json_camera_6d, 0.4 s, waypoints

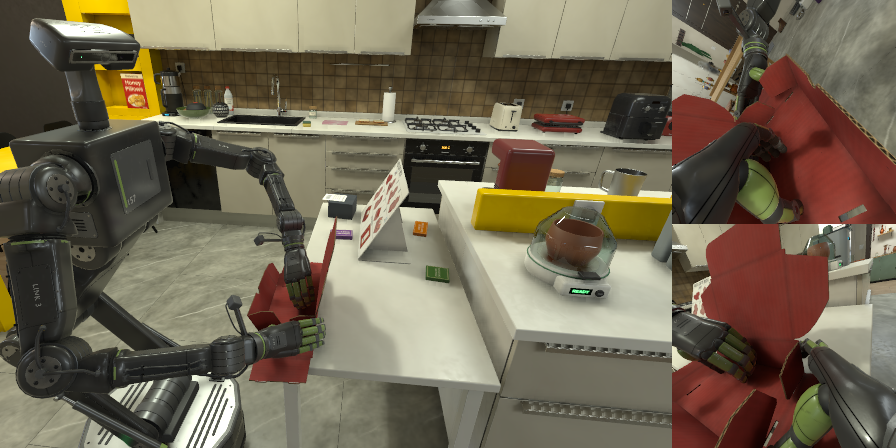R -120 268 910, -2 20 98, 98 -17 5, 96, tips 15 -36 106, 21 132 106, 4 131 108, -13 131 104, -31 125 84. L -103 213 1032, 25 89 39, 0 -40 92, 64, tips 12 -6 124, 20 -85 125, 4 -86 125, -12 -88 122, -28 -89 109. Base. Camera 1394, 2 -90 -43
{"right": {"position": [-0.120, 0.268, 0.910], "rotation": [-0.181, -0.965, 0.191, 0.983, -0.174, 0.050], "gripper": 0.096, "thumb": [0.015, -0.036, 0.106], "index": [0.021, 0.132, 0.106], "middle": [0.004, 0.131, 0.108], "ring": [-0.013, 0.131, 0.104], "little": [-0.031, 0.125, 0.084]}, "left": {"position": [-0.103, 0.213, 1.032], "rotation": [-0.968, 0.231, 0.100, -0.002, -0.403, 0.915], "gripper": 0.064, "thumb": [0.012, -0.006, 0.124], "index": [0.020, -0.085, 0.125], "middle": [0.004, -0.086, 0.125], "ring": [-0.012, -0.088, 0.122], "little": [-0.028, -0.089, 0.109]}, "base": [0.000, 0.000, 0.000]}

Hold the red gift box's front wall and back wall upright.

{"right": {"position": [-0.124, 0.259, 0.918], "rotation": [-0.078, -0.989, 0.126, 0.996, -0.083, -0.030], "gripper": 0.096, "thumb": [0.015, -0.031, 0.111], "index": [0.021, 0.129, 0.107], "middle": [0.004, 0.126, 0.113], "ring": [-0.013, 0.126, 0.109], "little": [-0.030, 0.122, 0.088]}, "left": {"position": [-0.105, 0.227, 1.044], "rotation": [-0.971, 0.219, 0.100, -0.004, -0.427, 0.904], "gripper": 0.063, "thumb": [0.015, -0.008, 0.124], "index": [0.021, -0.086, 0.125], "middle": [0.004, -0.087, 0.125], "ring": [-0.012, -0.088, 0.122], "little": [-0.028, -0.089, 0.109]}, "base": [0.000, 0.000, 0.000]}
